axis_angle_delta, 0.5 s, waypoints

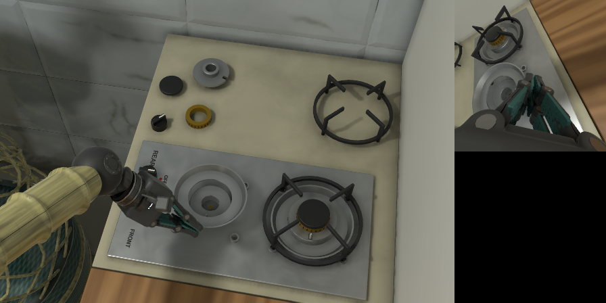R 715 -107 77, 63 12 -77, -42 -78 -46, 2. Camera 923 -630 1156, -14 54 -83, 97 24 0

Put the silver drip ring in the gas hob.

position: 0.1 -0.2 -3.4; rotation: 0.88 -0.38 0.29 1.6; gripper: 0.0
